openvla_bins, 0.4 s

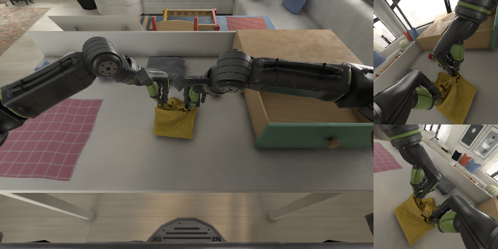R 10 -58 545, -15 62 77, -35 -76 54, 0, tips 13 44 124, 22 53 126, 4 57 125, -13 47 122, -28 49 109. L -77 -73 556, 12 66 74, -62 64 -46, 0, tips 14 -41 125, 21 -50 126, 6 -52 125, -12 -47 122, -27 -49 109. Base. Head 0 54. Camera 1374, 0 -58 -81

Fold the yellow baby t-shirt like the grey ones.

127 131 123 129 128 128 0 128 128 128 128 128 128 128 128 128 128 128 128 128 128 128 128 131 123 129 128 128 0 128 128 128 128 128 128 128 128 128 128 128 128 128 128 128 130 127 128 128 128
